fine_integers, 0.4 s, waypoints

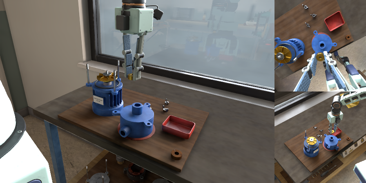R 446 140 224, 0 -1 -100, 3 -100 1, 25. Base. Camera 58 -273 423, 64 64 -42, 72 -69 4
44553,13988,22431,31343,409,65,2483,0,0,0

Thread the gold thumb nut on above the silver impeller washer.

45957,25201,25620,29927,9769,34,1486,-31,-4,1
